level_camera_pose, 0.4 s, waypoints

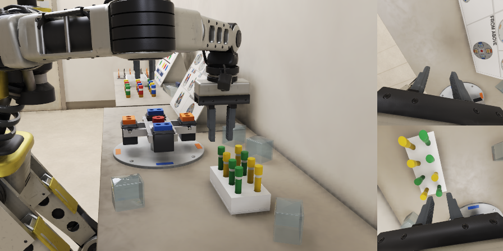R 70 251 791, 0 100 0, -98 0 -20, 29. L -151 196 1289, 0 100 0, 91 0 -40, 46. Base. Camera 367, 0 28 96, 100 0 0
R518563448500600500402500480029 L462549572500600500591500460046 B500500500

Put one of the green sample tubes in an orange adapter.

R518563447500600500402500481029
